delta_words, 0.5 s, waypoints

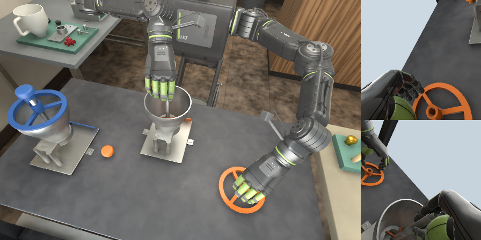R -17 407 407, 1 100 -9, 7 -9 -99, 5, tips 15 36 124, 21 59 126, 4 53 125, -12 51 122, -28 52 109. L 220 566 212, -2 100 1, 83 1 56, 50, tips 15 -14 124, 21 -80 125, 4 -79 125, -13 -80 122, -27 -82 109. Base. Camera 632, 4 79 61, 100 -5 0

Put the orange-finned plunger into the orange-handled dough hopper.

R down 14 away 2 tipaway 0 close 5t501512496i499488496m500499499r500501500l500500500 L up 1 tipaway 0 open 1t500500501i500500500m500500500r500500500l500499500 B500500500
